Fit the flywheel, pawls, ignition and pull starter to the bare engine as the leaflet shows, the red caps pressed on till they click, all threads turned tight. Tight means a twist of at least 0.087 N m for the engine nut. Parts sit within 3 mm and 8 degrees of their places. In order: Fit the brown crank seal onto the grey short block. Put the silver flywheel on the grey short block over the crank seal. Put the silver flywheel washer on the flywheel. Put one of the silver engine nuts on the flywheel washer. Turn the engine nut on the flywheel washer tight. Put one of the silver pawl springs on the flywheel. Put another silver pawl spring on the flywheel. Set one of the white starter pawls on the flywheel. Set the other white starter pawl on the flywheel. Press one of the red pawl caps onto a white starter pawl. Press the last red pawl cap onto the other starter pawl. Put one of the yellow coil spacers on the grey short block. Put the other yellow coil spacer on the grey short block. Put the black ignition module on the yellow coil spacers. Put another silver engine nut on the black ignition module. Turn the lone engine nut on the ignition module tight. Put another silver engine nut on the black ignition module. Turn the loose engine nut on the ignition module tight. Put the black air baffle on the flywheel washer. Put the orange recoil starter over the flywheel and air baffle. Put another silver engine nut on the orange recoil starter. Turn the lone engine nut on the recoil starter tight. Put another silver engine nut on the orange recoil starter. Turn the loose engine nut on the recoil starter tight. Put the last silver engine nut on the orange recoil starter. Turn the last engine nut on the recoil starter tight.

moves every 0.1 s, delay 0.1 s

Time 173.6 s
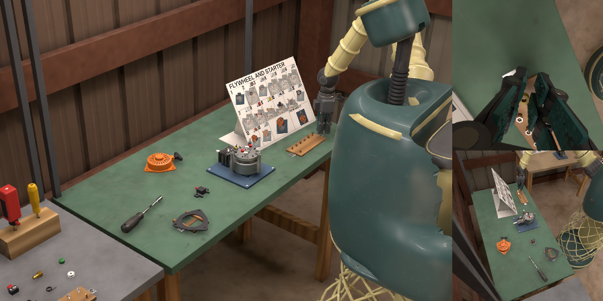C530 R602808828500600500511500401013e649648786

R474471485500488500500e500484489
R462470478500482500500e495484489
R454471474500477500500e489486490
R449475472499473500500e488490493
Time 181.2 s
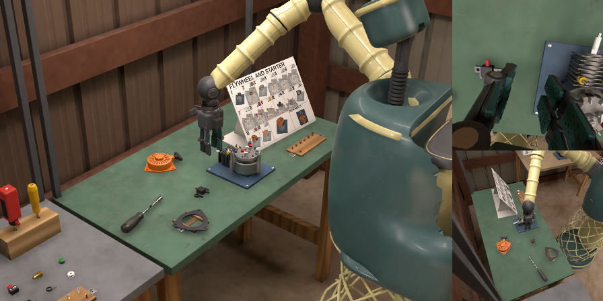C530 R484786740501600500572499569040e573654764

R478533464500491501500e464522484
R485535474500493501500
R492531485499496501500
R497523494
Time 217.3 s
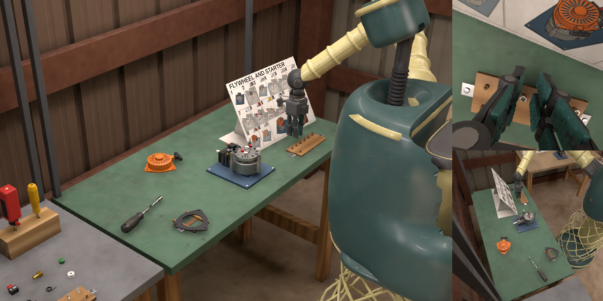C530 R572806818500600500563500577018e663673796

hold
R500500499
R501501498
R503503497500499499500
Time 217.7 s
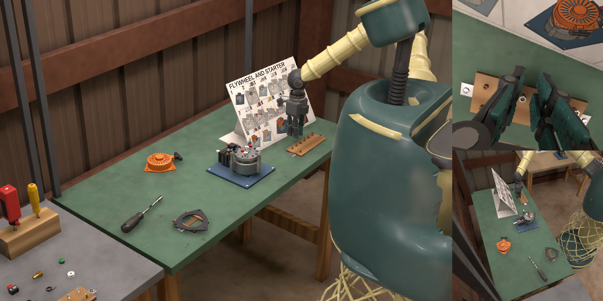C530 R572806819500600500563500577018e663673797

R504505497
R504505497
R503507497
R501509498
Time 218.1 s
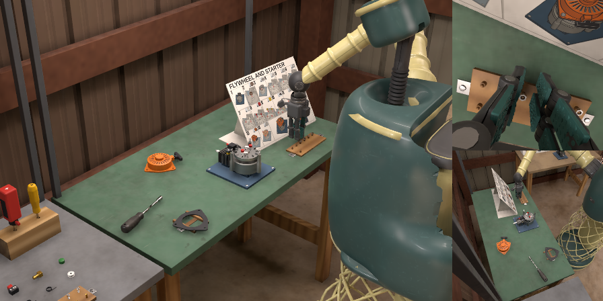C530 R573809818501600500563500578018e663674797

R499509499
R499505500
hold
R500500499
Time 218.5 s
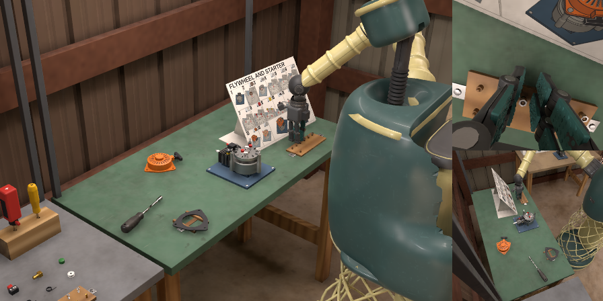C530 R573812817501600500562500578018e661675797

R500500499500500500482
hold
hold
hold
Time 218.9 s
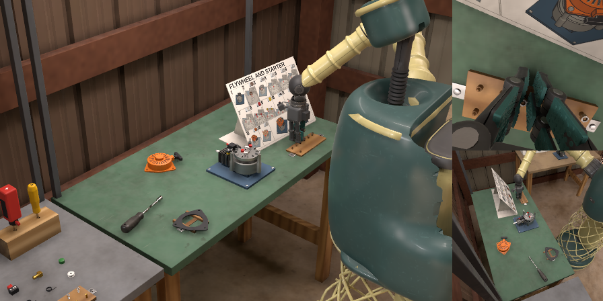C530 R574812817501600500562500578010e661675797

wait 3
R500498499
R500495499
R500492500
R499490500e506498498
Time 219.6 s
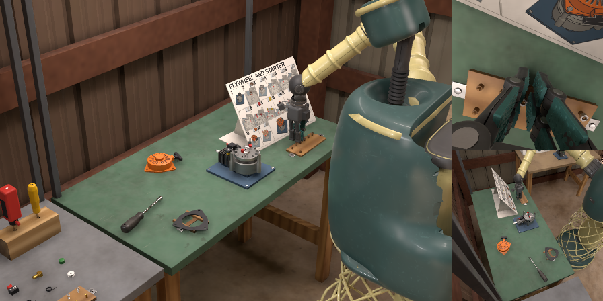C530 R574811817501600500562500578009e662674797

R499489499e506498498
R500491499
hold
hold
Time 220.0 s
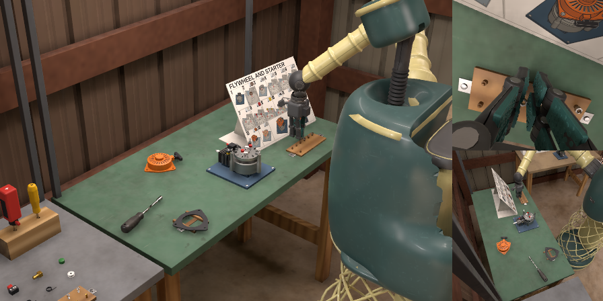C530 R574807817500600500563500578009e664673796

hold
R497488498500496500500
R494476494500492500500
R484466486500486500500e501487495
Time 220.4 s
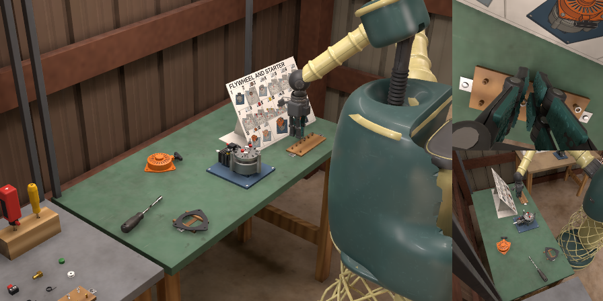C530 R573805817500600500561500580009e664672796

R473462479500480500500e493485495
R464464472500474499500e482484496
R459469468500469500500e474485497
R456474465500466500500e469487498
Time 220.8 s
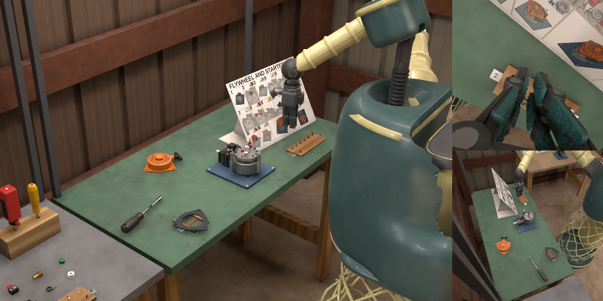C530 R563790809501600500535499594009e661666794

R455478464499465500500e466490499
R455483464499464500500e465493499
R455485465499464501500e463495498
R455489464499464501500e461497497
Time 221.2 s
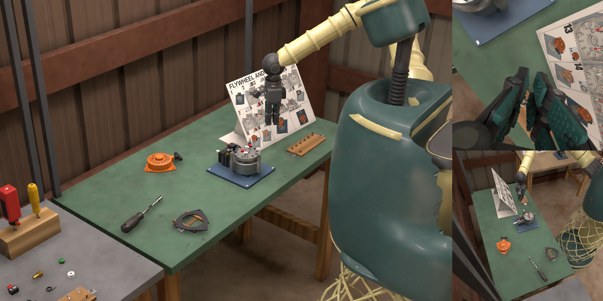C530 R543780793501600501482499598009e646660793

R455491463500464501500e459499497
R453494462500464501500e456501496
R452498462499466501500e453503494
R452504462499469501500e450507493
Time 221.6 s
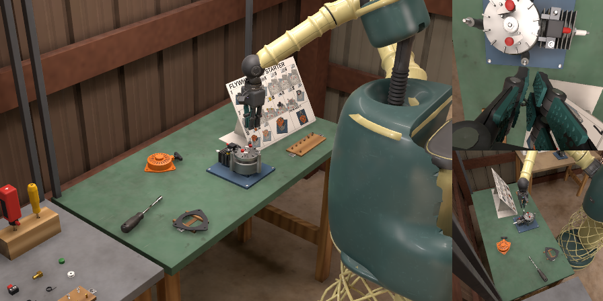C530 R523776776501600501433500574009e627659791

R454511464500472501500e450510493
R463521471500478501500e456515494
R474528479500484501500e466518497
R487527490499491501500
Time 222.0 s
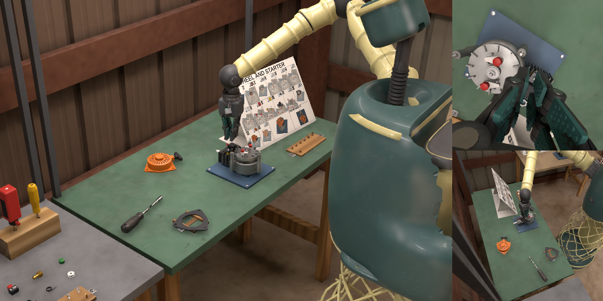C530 R504781761501600501408500540009e605663787

R497521498
R500512501500500501500
hold
hold
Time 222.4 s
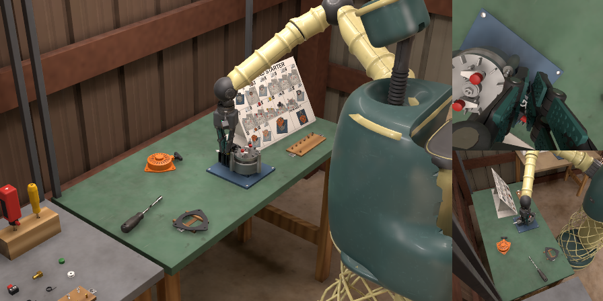C530 R501790758500600500405500532009e599668787

hold
R501500501
R501501502
R501501503
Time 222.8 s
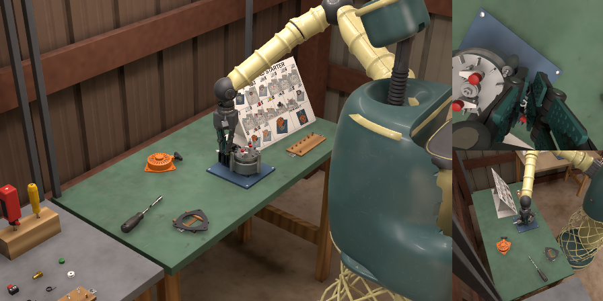C530 R501790758500600500405500532009e599668787

R502502504
R501503503
R501503501
R500503500
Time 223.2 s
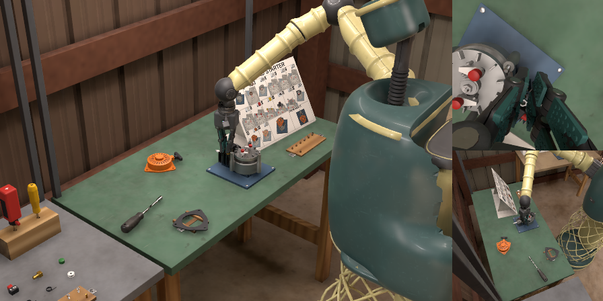C530 R501791760500600500405500532009e599669788

R500503500
R500503500
R500503500
R500503499
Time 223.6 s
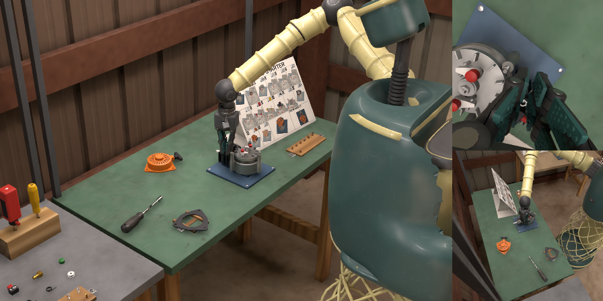C530 R501792760500600500405499532009e599669788

R500503499
hold
hold
R499502501500509499500
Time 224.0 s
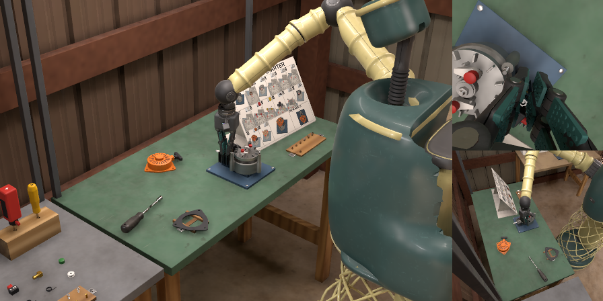C530 R501793760500600501405499532009e598670788

R498501501500517499500e497499498
R497501502500519500500
R498500502500518500500
R499499501500511500500
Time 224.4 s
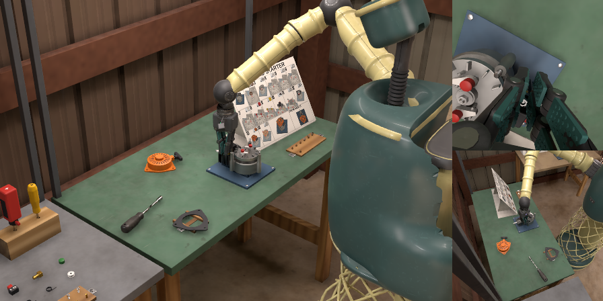C530 R500793760500600500414500550009e597669787

R500497500
R500497500
hold
hold
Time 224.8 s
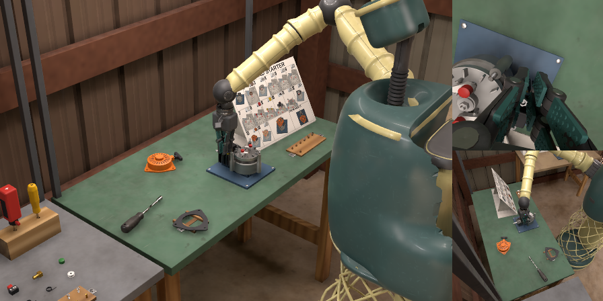C530 R500793761500600500419500558009e597668786

R500499499500500500500
hold
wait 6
R500499499500500500510
R500498500500500500505
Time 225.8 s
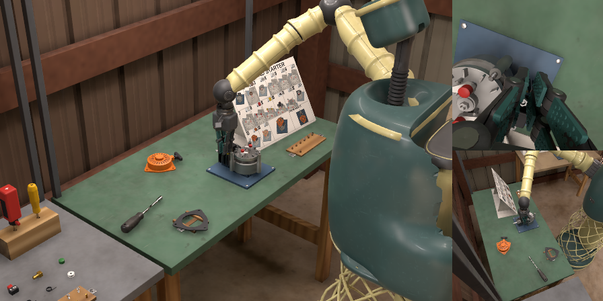C530 R500793761500600500419500558009e597668786

hold
R500499500
hold
R500499500
R498499500501501500500
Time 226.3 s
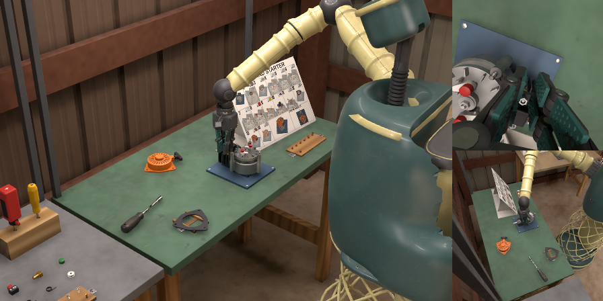C530 R500792761500600500419500558015e597668786

R487501502501504500500
R482503501500505500500
R492502494500503500500
R505501492
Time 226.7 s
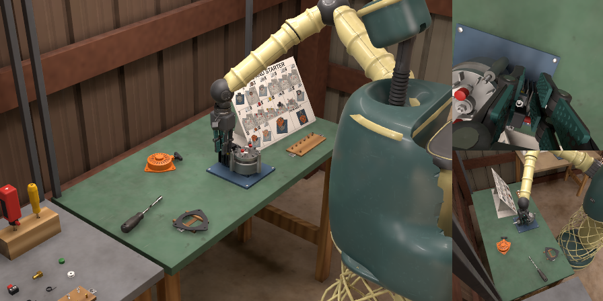C530 R498793760501600500422501562019e593668785

R515501498e512497504
R510498507e512502506
R492500510e498505502
R481501504e487505497
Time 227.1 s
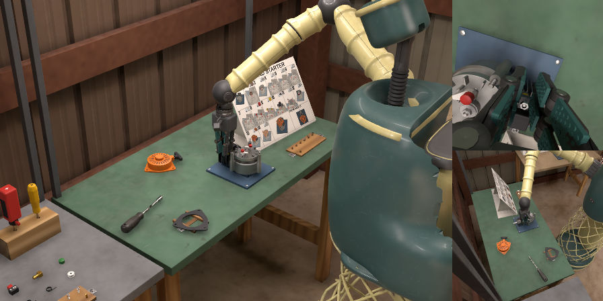C530 R500793760500600500422500562015e596667785

R491500493e493499496
R504499490e504494499
R513500499
R509499508500500501500
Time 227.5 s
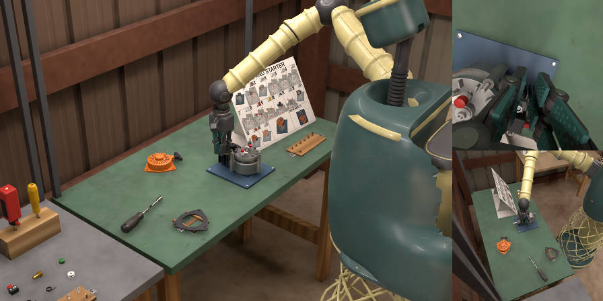C530 R498793759501600500422501563015e594668785

R492500510
R481500504
R491500492
R504499490e505495500
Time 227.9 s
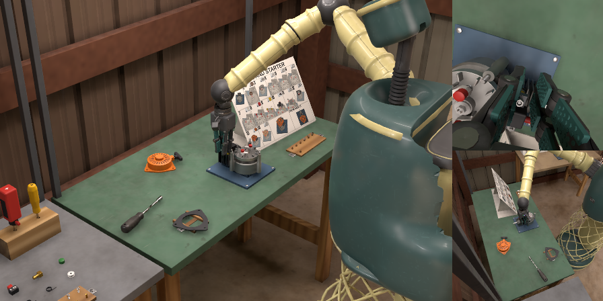C530 R498793761502600499423502563020e593668785

R513500499
R509499509
R492499510
R481500503
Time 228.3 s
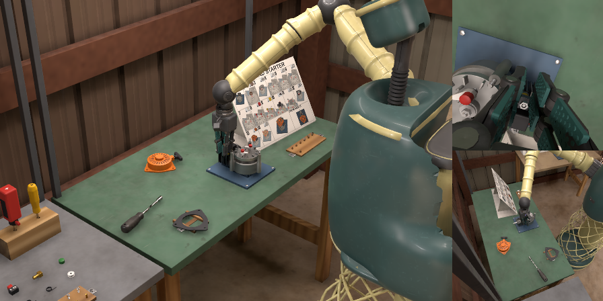C530 R500793760500600500422500563015e596667785

R491500493
R504499490e505495500
R514500498
R510499508
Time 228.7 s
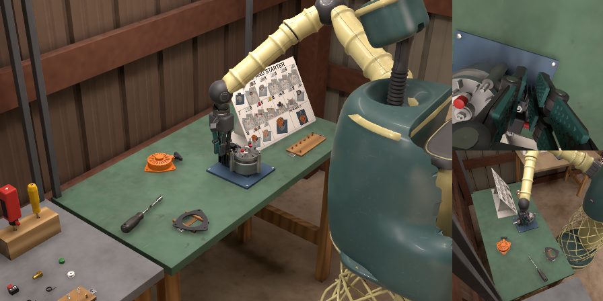C530 R498793759501600500422501563015e594667784

R492499510
R481500504
R491500493
R504499490e505495500
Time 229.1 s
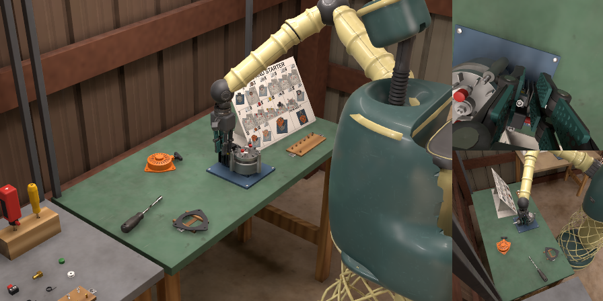C530 R498793761502600499423502563020e593668785

R514500498e512497504
R510499508e511501505
R492500510
R481500504
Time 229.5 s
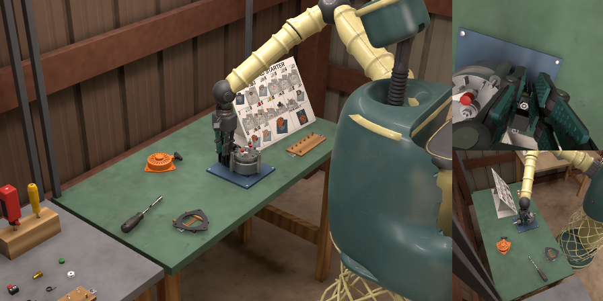C530 R500793760500600500422500563015e596667785

R491500493
R504499490
R514500498
R510499508e511501506
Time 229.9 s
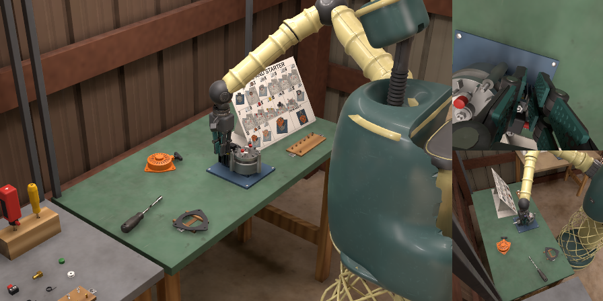C530 R499793758501600500422501563015e594666784

R492500510e498507503
R481501504e487507497
R491500493e493500496
R503499490e504494499
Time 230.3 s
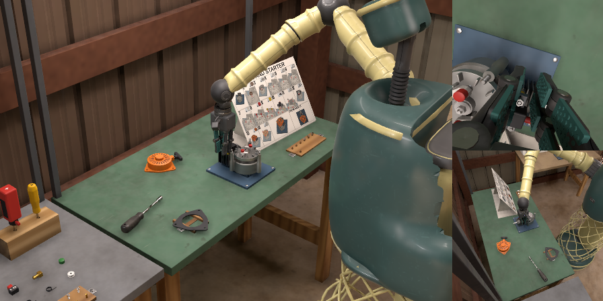C530 R498793761502600500423502563020e593669785

R510500498
R507499507
R502502507
R500504502
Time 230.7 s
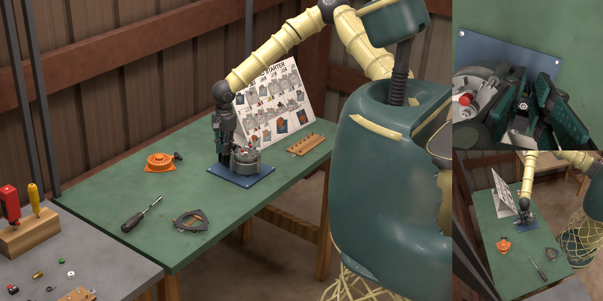C530 R499793760500600500422500563015e595667785

hold
hold
hold
R503500500
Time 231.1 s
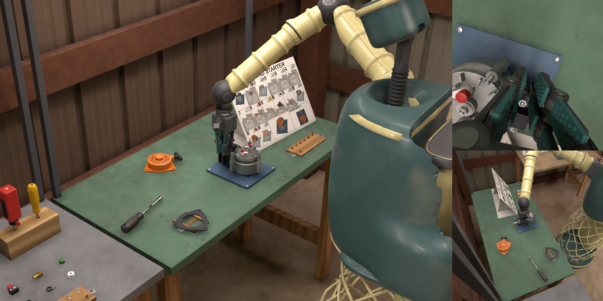C530 R499794761501600500422500563015e595668785

R504499501
R491499502
R479499501
R489499493e493501497
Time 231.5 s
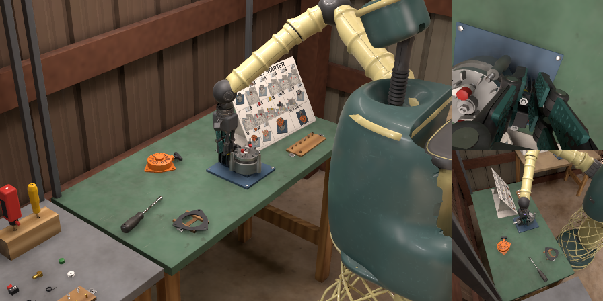C530 R499793761501600500422500563016e595668785

R504499491e505496501
R515500497
R511498508
R494500510
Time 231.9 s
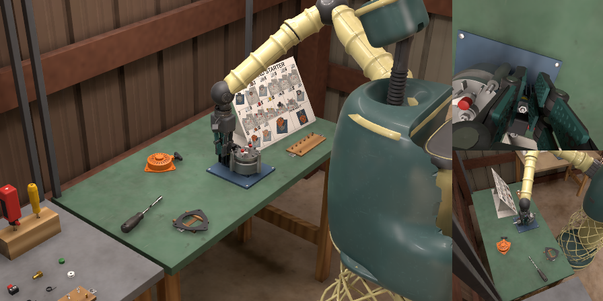C530 R499793759500600500422500563015e594667785

R481500504
R490500494
R503500490e504496500
R513500497e512497504
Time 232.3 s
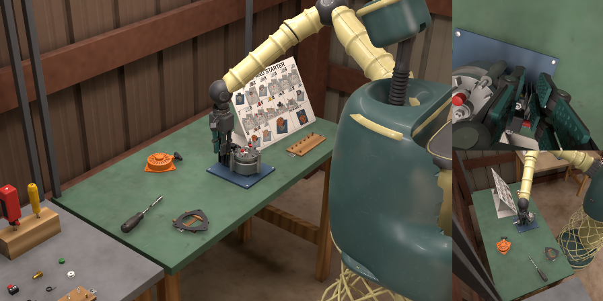C530 R497793760501600500423501563015e593668784

R511499507
R494499510
R481500505
R490500494
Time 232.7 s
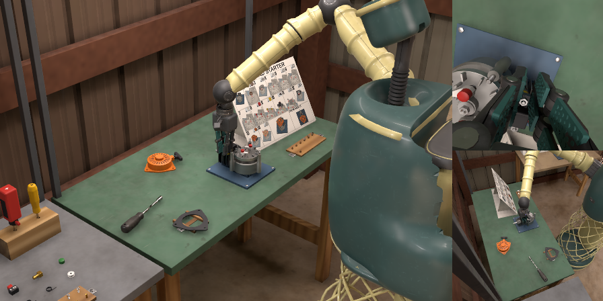C530 R499793761500600500422500563016e595668785

R503499489e503495499
R513500497e511497503
R511499508e511500505
R494499510e498504501
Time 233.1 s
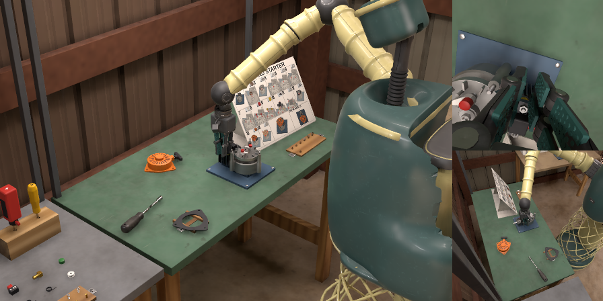C530 R499793759501600500422500563015e595667785

R481500505e486505496
R490501494e491501496
R503499490e503494499
R513500497e510494502
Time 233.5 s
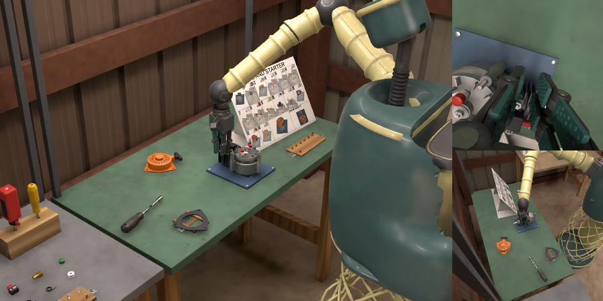C530 R497793760501600500423501563015e593668784

R511498507e511498504
R494499510e499504501
R481500505e487506497
R489501494
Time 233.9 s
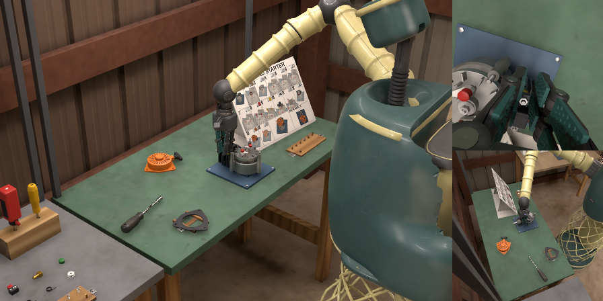C530 R499793761500600500422500563016e595668785

R503499490
R514500497
R511499507
R494500510
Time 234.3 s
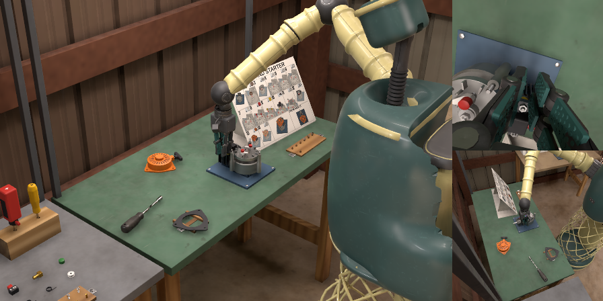C530 R499793759501600500422500563015e594667785

R481500505e488507498
R489500494e492502497
R503499490e503494498
R513500497e510495502
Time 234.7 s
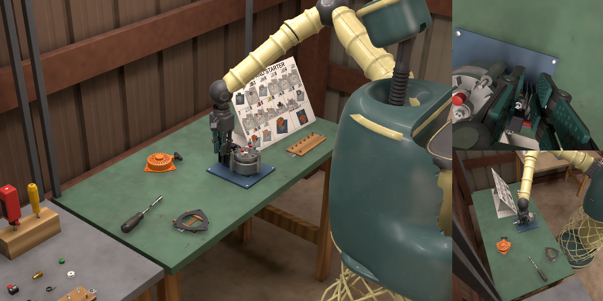C530 R497793760501600500423501563016e593668784

R510498507
R494499510
R483500509
R491500499
